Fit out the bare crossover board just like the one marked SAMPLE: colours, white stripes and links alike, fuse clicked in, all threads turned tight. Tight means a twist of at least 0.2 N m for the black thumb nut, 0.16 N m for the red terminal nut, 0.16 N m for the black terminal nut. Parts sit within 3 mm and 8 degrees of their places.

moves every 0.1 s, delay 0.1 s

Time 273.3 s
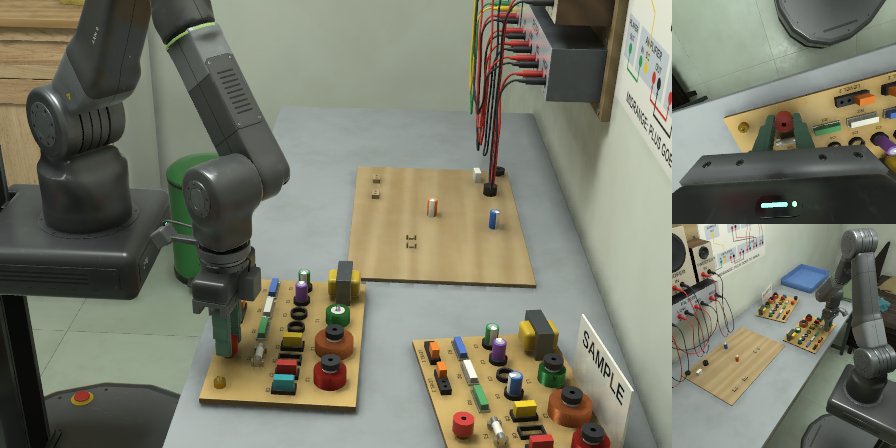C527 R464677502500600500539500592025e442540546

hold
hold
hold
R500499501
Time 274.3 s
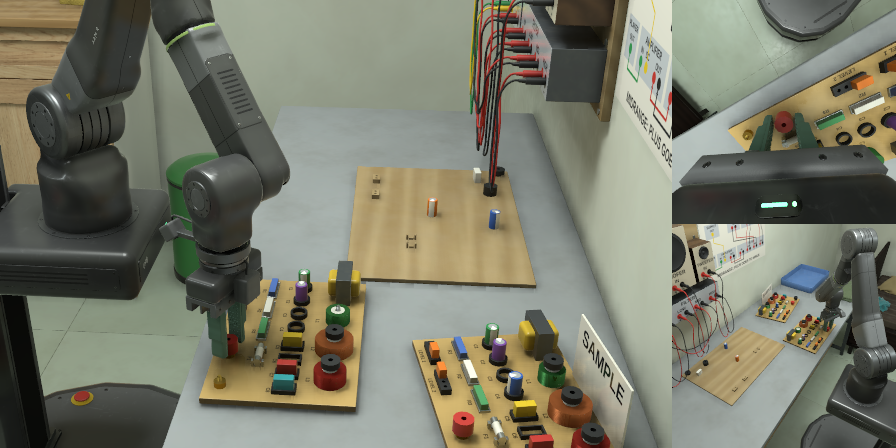C527 R464677502500600500537500593031e442540546

R499499500500449500500
R500499500500444500500
R500500501500442500500
R500500501500442500500
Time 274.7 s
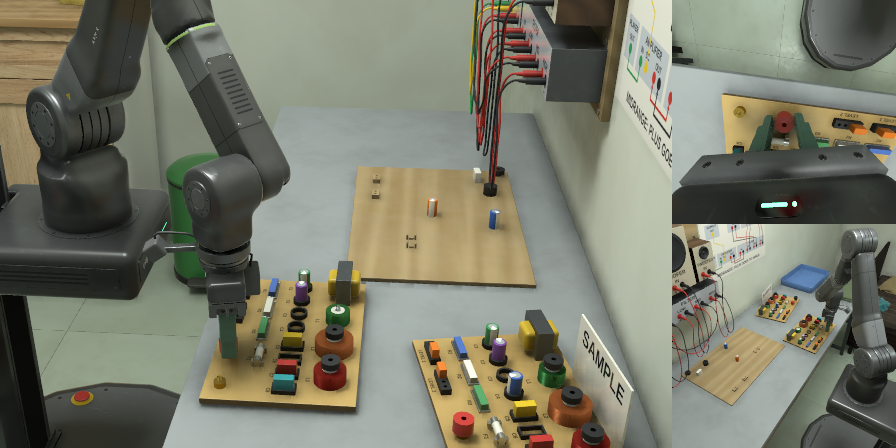C527 R464677502500600500464500593031e442540546

R499499501500442500500
R499499501500442500500
R499499501500442500500
R500499501500442500500
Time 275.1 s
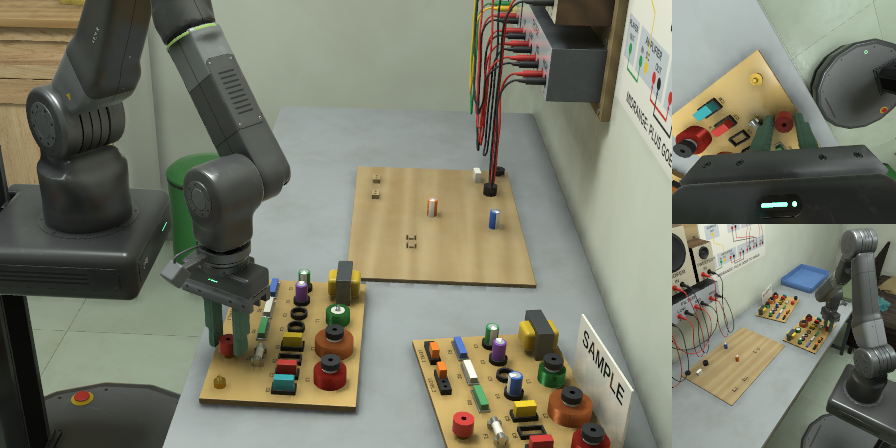C527 R464677502500600500403500523031e442540546

R500499501500442500500
R500499501500442500500
R499499501500442500500
R499499501500442500500
